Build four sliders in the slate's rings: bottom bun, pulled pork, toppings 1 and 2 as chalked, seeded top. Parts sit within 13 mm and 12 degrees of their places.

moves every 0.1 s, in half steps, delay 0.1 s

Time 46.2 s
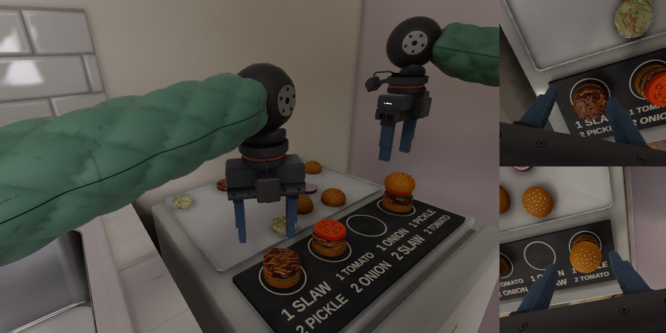C522 R572550388500600500582500557070e679520327 L499567343500600500600500506066e421518244

R425484584e415468580 L430494580500512500500
R427500588e411474570 L429496578500512500500
R429514585 L432496577502512501500
R430522580 L433498575502512501500
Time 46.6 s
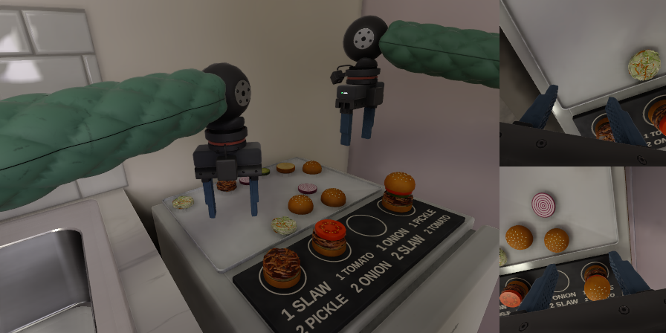C522 R557550407500600499582500557070e663515340 L485567360500600499600500497066e420511251

R429528582 L432500577503512499500e509470550
R430532580 L432502577501512498500
R429538582 L428504579502512501500
R430544580 L429508578502512501500
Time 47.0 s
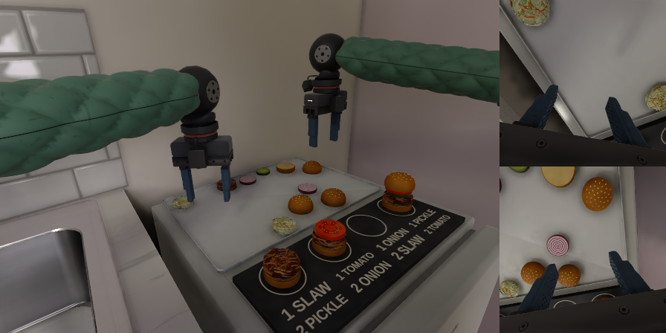C522 R542557424500600499582500557070e643514347 L471568377500600499599500488066e422506260

R431546579 L432510577502512501500
R434550574503500499500 L434510574502512501500
R441550568 L441514568502512501500
R451550556 L450516558502512501500
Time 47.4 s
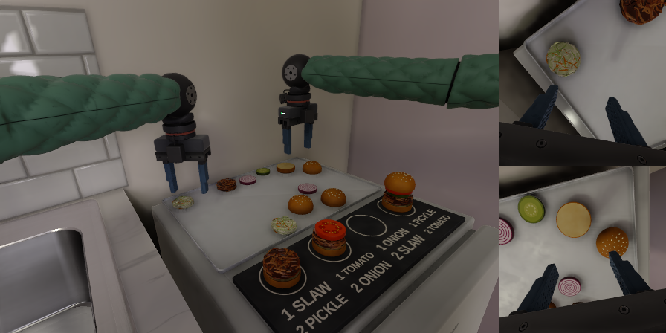C522 R528567440500600499582500557070e621510352 L457571393500600500598500480066e426501270

R468544539 L467520538502512501500
R482532519 L481514521502510501500e530490538
Re448494498 L493506507e522492528
hold
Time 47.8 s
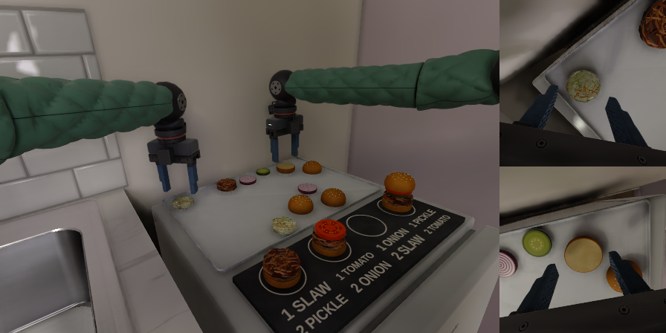C522 R524574446500600500582500557070e611508353 L452574399500600500596500473066e429499274

hold
hold
R501500498
hold
